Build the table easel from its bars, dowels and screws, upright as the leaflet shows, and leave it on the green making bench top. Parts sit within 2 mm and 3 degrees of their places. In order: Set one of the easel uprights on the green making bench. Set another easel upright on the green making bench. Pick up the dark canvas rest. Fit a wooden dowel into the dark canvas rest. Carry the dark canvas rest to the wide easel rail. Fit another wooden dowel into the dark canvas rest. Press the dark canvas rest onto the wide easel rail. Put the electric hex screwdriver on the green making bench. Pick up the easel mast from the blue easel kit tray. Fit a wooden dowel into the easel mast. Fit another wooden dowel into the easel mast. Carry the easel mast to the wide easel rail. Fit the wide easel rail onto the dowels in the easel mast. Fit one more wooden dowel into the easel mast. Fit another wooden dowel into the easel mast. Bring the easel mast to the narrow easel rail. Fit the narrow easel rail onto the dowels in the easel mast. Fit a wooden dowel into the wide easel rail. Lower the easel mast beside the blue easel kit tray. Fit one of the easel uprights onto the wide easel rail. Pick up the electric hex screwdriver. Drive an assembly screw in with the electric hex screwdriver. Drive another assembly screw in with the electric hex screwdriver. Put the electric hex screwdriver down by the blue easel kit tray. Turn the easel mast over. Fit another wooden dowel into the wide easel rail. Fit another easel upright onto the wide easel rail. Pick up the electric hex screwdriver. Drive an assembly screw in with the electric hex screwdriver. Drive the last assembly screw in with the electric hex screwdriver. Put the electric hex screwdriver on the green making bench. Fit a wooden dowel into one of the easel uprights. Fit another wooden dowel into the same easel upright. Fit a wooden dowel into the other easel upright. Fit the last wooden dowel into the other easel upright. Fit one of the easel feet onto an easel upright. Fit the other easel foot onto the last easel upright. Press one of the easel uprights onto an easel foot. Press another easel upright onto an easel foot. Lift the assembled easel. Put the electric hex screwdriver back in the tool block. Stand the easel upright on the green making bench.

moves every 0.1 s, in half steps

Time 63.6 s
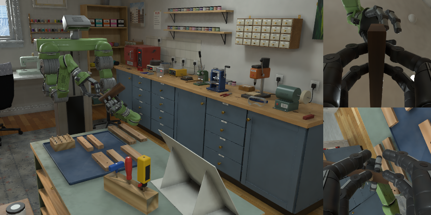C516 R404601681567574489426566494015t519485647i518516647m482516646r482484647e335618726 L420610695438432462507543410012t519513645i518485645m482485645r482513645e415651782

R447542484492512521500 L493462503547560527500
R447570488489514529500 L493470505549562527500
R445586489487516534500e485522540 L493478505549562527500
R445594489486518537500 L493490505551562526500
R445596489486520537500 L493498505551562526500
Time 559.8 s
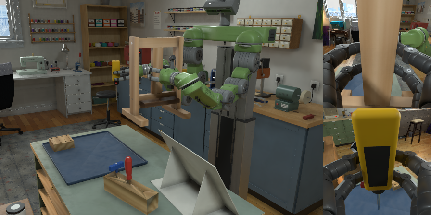C516 R442567645402517486485500599034t518475645i518526645m482526646r482475645e540610697 L499550574449494586586501551042t519531643i518472644m482473644r482531645e574582579

B501507496
B501508496
B500509496
B500509496
B500510496
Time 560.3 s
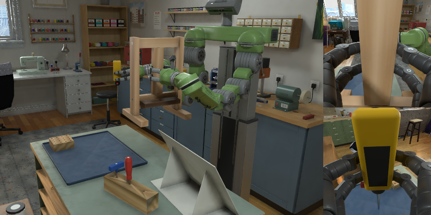C516 R444567644402517487487500599034t518475645i518526645m482526646r482475645e543610695 L499550572451495587587501550042t519531643i518472644m482473644r482531645e575582576

B501511496
B501511495
B501510495
B500511495
B500511495
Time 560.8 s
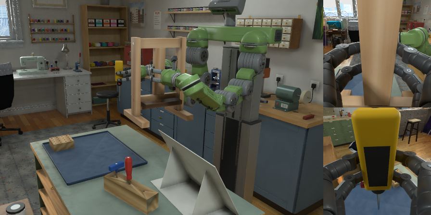C516 R447567642402517489489500599034t518475645i518526645m482526646r482475645e546610691 L501550569452495588588501548042t519531643i518472644m482473644r482531645e576582572

B500511495
B501510495
B501510495
B500510495
B500510496
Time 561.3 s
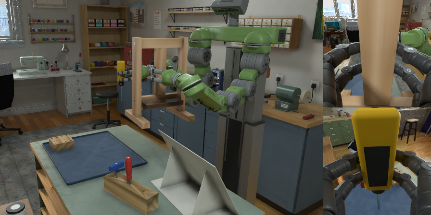C516 R450567641402517491491500600034t518475645i518526645m482526646r482475645e550610688 L502550567454495588589501546042t519531643i518472644m482473644r482531645e578582568

B501509496
B501508497
B500507497
B500506497
B500505497
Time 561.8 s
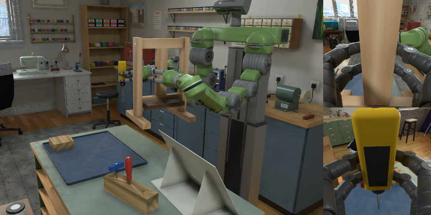C516 R452567639402517492492500600034t518475645i518526645m482526646r482475645e552610685 L503550565455495589589501545042t519531643i518472644m482473644r482531645e579582565

B500504498
B500504498
hold
B500502499
hold
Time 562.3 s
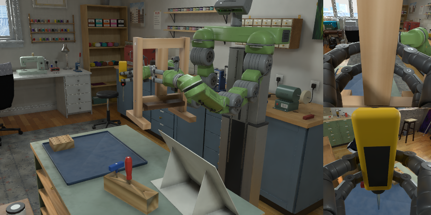C516 R452567639402517492492500600034t518475645i518526645m482526646r482475645e554610684 L504550564455495589589501545042t519531643i518472644m482473644r482531645e579582563

hold
hold
B500501500
hold
B500502499
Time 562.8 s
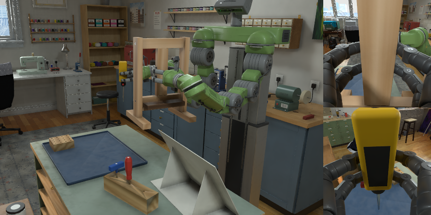C516 R453567639402517492492500600034t518475645i518526645m482526646r482475645e554610684 L504550564455495589589501545042t519531643i518472644m482473644r482531645e579582563

hold
B500503499
B500503499
B501503498
B501503498
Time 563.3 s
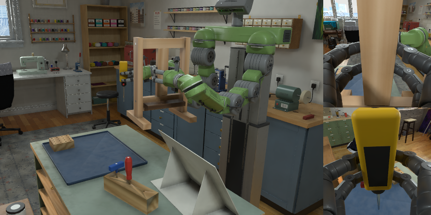C516 R453567638402517493493500600034t518475645i518526645m482526646r482475645e555610683 L504550563456495589590501544042t519531643i518472644m482473644r482531645e579582562

B500504498
B500504498
B500504498
B500505498
B500505498
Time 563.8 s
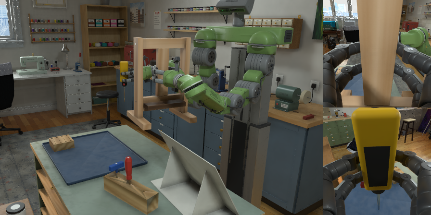C516 R454567638402517494494500600034t518475645i518526645m482526646r482475645e556610681 L505550562456495590590501544042t519531643i518472644m482473644r482531645e580582561

B500505498
B500505498
B500505498
B501505498
B501505497
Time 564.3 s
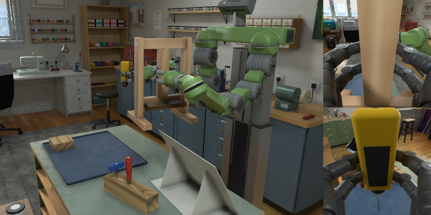C516 R456567637402517495494500600034t518475645i518526645m482526646r482475645e558610680 L505550561457495590590501543042t519531643i518472644m482473644r482531645e581582559

Ri500441448r499559455 B500506497
B500506498
B500506498
B500505497
B500505497
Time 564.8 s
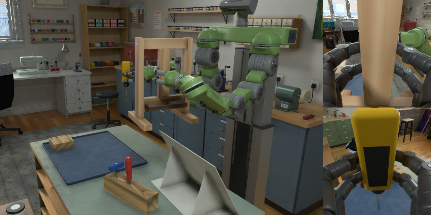C516 R457567636402517496495500600034t518475645i518525645m482525646r482475645e559610678 L506550559458495591591501542042t519531643i518472644m482473644r482531645e581582556

B500505498
B500506498
B501506497
B501505497
B500505498
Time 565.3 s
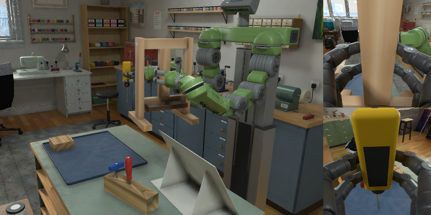C516 R458567635401517496496500600034t518475645i518525645m482525646r482475645e561610676 L506550558459495591591501541042t519531643i518472644m482473644r482531645e581582554

B500505498
B500505498
B500504498
B500504498
B500504498
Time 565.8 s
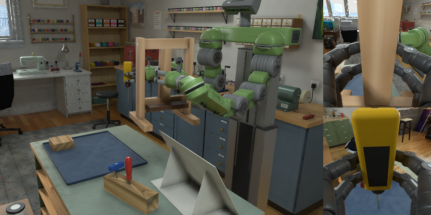C516 R459567634401517497497500600034t518475645i518525645m482525646r482475645e562610674 L507550557460495591591501541042t519531643i518472644m482473644r482531645e582582553

B500504498
B500503499
B501503499
hold
B500502499
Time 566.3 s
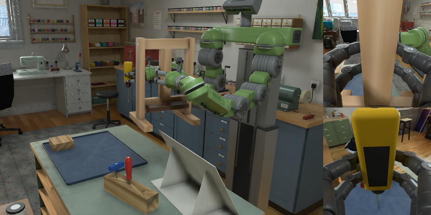C516 R460567633401517498497500600034t518475645i518525645m482525646r482475645e563610673 L507550556460495591592501540042t519531643i518472644m482473644r482531645e582582551

B500502499
hold
B500501499
hold
B500501500
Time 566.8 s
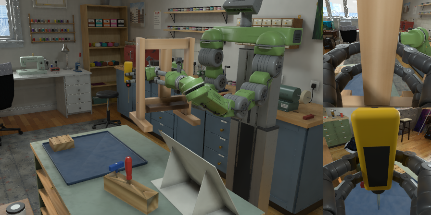C516 R460567633401517498498500600034t518475645i518525645m482525646r482475645e564610673 L507550556460495592592501540042t519531643i518472644m482473644r482531645e583582551

B500503499
B500511495
B501525489
B502538483
B503546479
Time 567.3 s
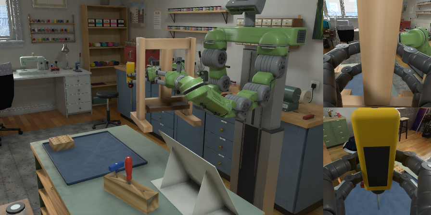C516 R465567631401517502502500600034t518475645i518525645m482525646r482475645e569610666 L509549552464495593593501536042t519531643i518472644m482473644r482531645e584582544

B503549478
B503546479
B502538483
B501526488
B501512494
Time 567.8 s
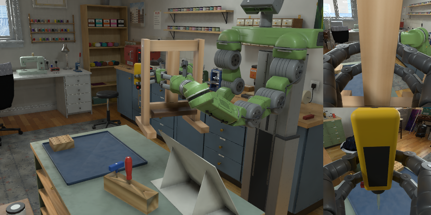C516 R475567619402517508508499600034t518475645i518525645m482525646r482475645e581610651 L514550538469494595595501531042t519531643i518472644m482473644r482531645e587582528

B500505497
B498506497
B496513494
B495520491
B494527488
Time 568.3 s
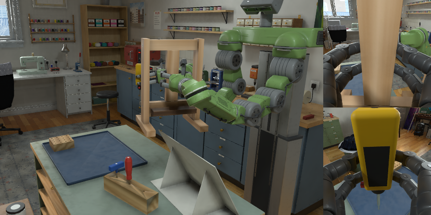C516 R478567622402517510510500599034t518475645i518525645m482525646r482475645e585610647 L515549539472495596596501528042t519531643i518472644m482473644r482531645e589582524

B493533486
B492538483
B491542481
B490546479
B489550477
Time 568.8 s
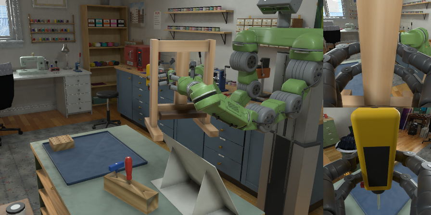C516 R492567614403517517517500599034t518475645i518525645m482525646r482475645e600610634 L524550529478495597598501522042t519531643i518472644m482473644r482531645e596582511

B489553475
B488557474
B487560473
B487563471
B487564471
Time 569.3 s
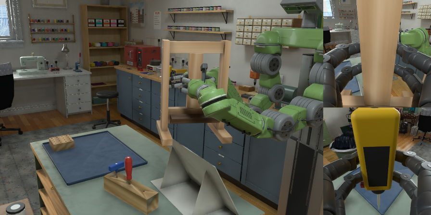C516 R512567603405517526527500596034t518475645i518525645m482525646r482475645e620610613 L535550515488495599599501512042t519531643i518472644m482473644r482531645e604582491

B486564470
B486564470
B487564471
B487564471
B487562472
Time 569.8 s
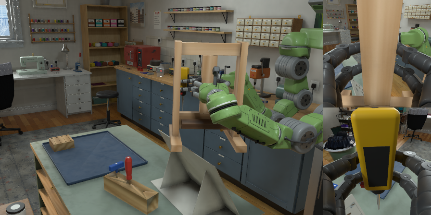C516 R532567589408517537537500593034t518475645i518525645m482525646r482475645e640610587 L545550499499495600600501501042t519531643i518472644m482473644r482531645e611582467

B487560473
B488557474
B488554475
B489550477
B490546479
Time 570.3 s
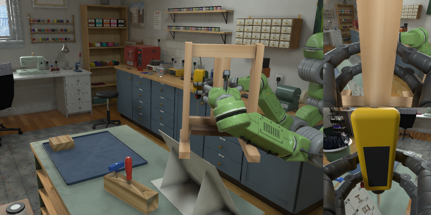C516 R547567575412517545545500589034t518475645i518525645m482525646r482475645e656610563 L552550484508494599600501492042t519531643i518472644m482473644r482531645e615582447

B491542481
B492537483
B493531485
B494525488
B495520491
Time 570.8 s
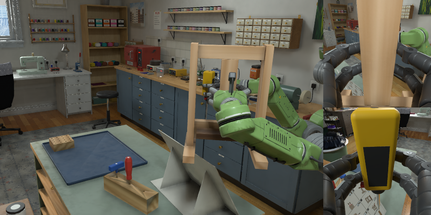C516 R556567566415517550550500586034t518475645i518525645m482525646r482475645e664610547 L555550476514494599599501486042t519531643i518472644m482473644r482531645e617582434

B497514494
B499507496
B501504498
B506511495
B513522489
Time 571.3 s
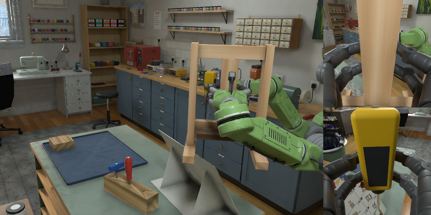C516 R557567566416517551552500585034t518475645i518525645m482525646r482475645e665610542 L555549475516495599599501484042t519531643i518472644m482473644r482531645e615582430

B520534483
B526544479
B530551476
B532553474
B531552474
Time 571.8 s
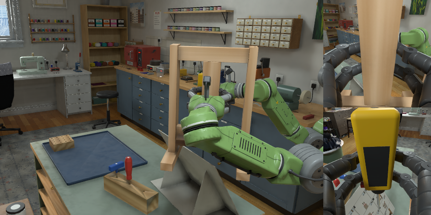C516 R547567550420517558559499581034t518475645i518525645m482525646r482475645e654610522 L537550460524494597597501476042t519531643i518472644m482473644r482531645e597581413

B529548476
Rt501544474i499441448m499440449r499559456 B525541479
Ri499441448m499441449r499559456 B519531484
Ri499441448m499441449r499559455 B512520490
hold
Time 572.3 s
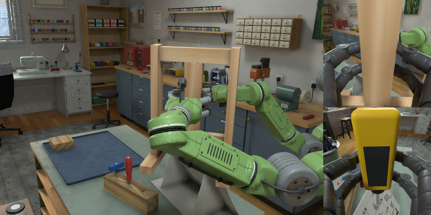C516 R540567543424517563564499577034t519475645i518525645m482525645r482475645e645610506 L525550454530494595595501470042t519531643i518472644m482473644r482531645e580582402

hold
B500500500
B501502498
B502504498
B502505498
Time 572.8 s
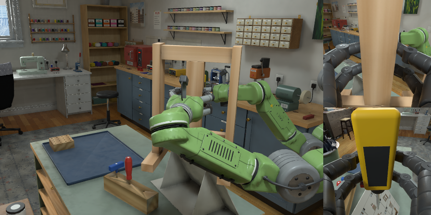C516 R541567544424517563564500577034t519475645i518525645m482525645r482475645e644610505 L526549455530495595595501470042t519531643i518472644m482473644r482531645e579582401

B503505498
B504506497
B504507497
B504507496
B504507496
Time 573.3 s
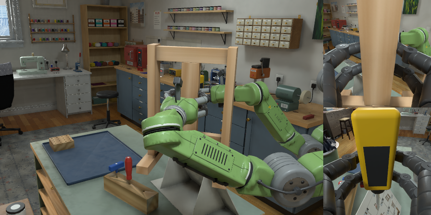C516 R539567542425517564565500576034t519475645i518525645m482525645r482475645e643610502 L523550453531495595595501469042t519531643i518472644m482473644r482531645e576582399

B504508496
B505509496
B506509496
B506509496
B505509495
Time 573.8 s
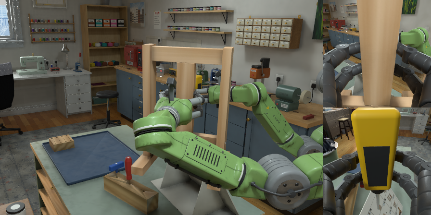C516 R537567539426517565566500575034t519475645i518525645m482525645r482475645e640610499 L519550451533494594594501467042t519531643i518472644m482473644r482531645e572582396

B505509495
B505510495
B505510496
B505509496
B505508496
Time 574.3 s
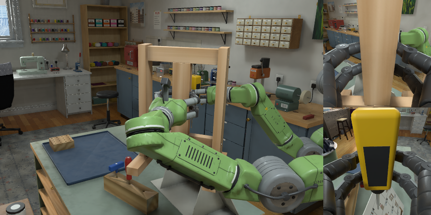C516 R535567537427517566567500574034t519475645i518525645m482525645r482475645e638610495 L516550449534495594594501466042t519531643i518472644m482473644r482531645e567582394

B505508496
B505508496
B505508496
B504507496
B504506497
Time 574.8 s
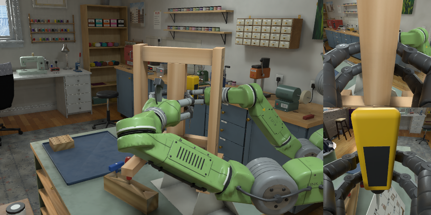C516 R533567536428517568568500573034t519475645i518525645m482525645r482475645e635610491 L513550447536495593593501464042t519531643i518472644m482473644r482531645e563582391

B503506497
B503505498
B502504498
B502503499
hold
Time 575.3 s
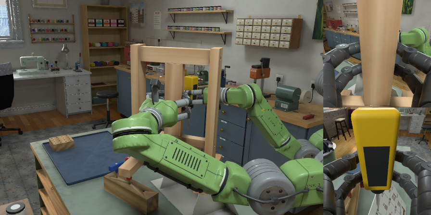C516 R532567534429517568569500572034t519475645i518525645m482525645r482475645e634610490 L511550446536495593593501464042t519531643i518472644m482473644r482531645e561582390

B501501499
hold
hold
hold
B500501500
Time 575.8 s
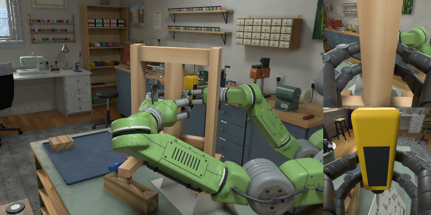C516 R532567535429517568569500572034t519475645i518525645m482525645r482475645e634610489 L511550447536495593593501464042t519531643i518472644m482473644r482531645e561582390

B500502499
B501502499
B501502499
B501502499
B502502499
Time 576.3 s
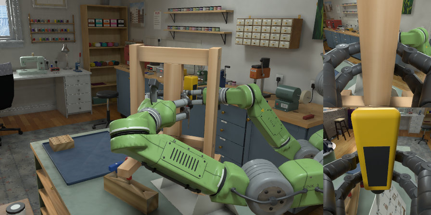C516 R532567534429517568569500572034t519475645i518525645m482525645r482475645e633610489 L511550446537495593593501463042t519531643i518472644m482473644r482531645e560582389

B502503499
B502503499
B502503498
B502503498
B502504498
